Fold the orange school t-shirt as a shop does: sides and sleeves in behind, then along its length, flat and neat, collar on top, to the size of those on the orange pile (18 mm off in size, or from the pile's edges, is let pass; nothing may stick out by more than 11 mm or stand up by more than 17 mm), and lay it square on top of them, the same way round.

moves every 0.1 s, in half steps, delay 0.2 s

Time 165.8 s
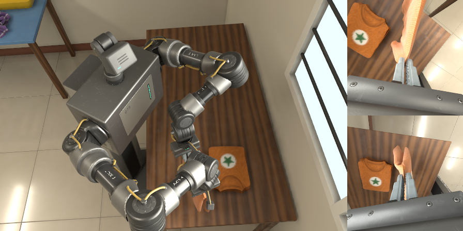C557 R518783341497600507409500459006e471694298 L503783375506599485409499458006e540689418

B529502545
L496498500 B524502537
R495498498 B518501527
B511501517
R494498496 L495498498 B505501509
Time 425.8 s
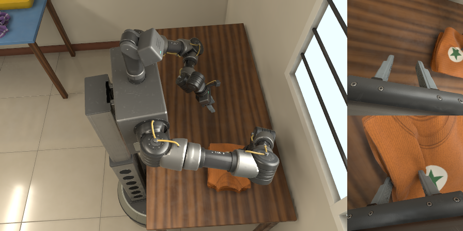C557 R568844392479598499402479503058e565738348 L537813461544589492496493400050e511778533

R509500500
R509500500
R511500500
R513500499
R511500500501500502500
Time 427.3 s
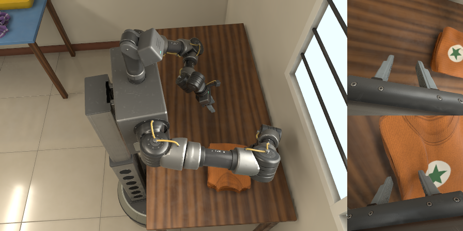C557 R574839392478598499402478503058e566736349 L537813461544589492496493400050e511778533

R500484500
R500492500
R500496500
hold
hold
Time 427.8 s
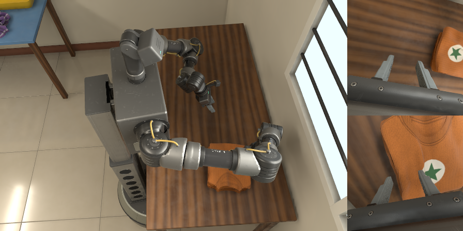C557 R574835392478598499403478503058e566732348 L537813461544589492496493400050e511778533

hold
R498492496500500500505 L500500500500500500505
R496486491502502499509 L500500500500500500511
R493480485505502496500
R492480482505500496505 L499500498500500500513
R490476478505500496500
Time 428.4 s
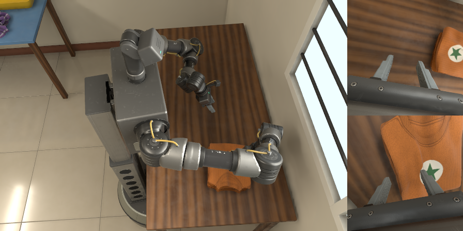C557 R574833391479598500402479504067e566731346 L537813462544589492496493400060e511778533

R491476475506502495505 L500500500500500500506
R490474472506502495500e487476447
R488472468507500497504 L498498501500500500505
R486472465509500496500
R484474459508502494505 L500500500500500500506
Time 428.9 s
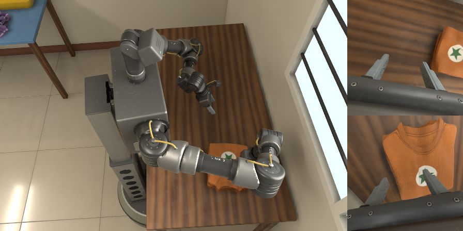C557 R571826384483598505401483503081e563726333 L537813461544589492496493400077e511778533

R482474455510502493500
R483472453510502493505 L500500500500500500505
R482474449511500495500
R478478446511500495505 L500500500500500500506
R478480446510500493500
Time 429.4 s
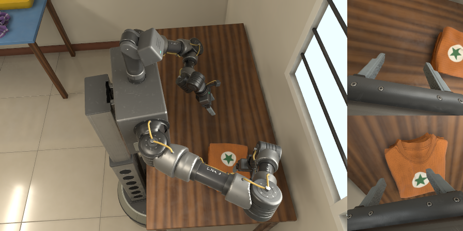C557 R567819373489598514401489503091e556722314 L537813461544589492496493400088e511778533

R480480445510502493504 L500500500500500500505
R481482447509502496500e444490433
R482484449509500496505 L498500501500500500506
R483486453509500496500
R484488455509500496505 L500498500500500500505
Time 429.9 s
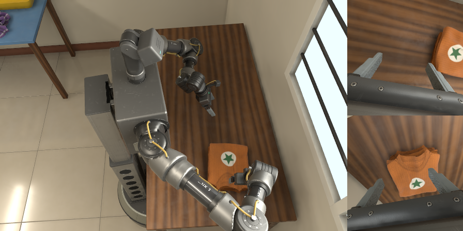C557 R561813358495597524400494503105e541720294 L537813461544589492496493400105e511778533

R486490458507500497500
R486492465505500498500
R491494480504500498500
hold
hold
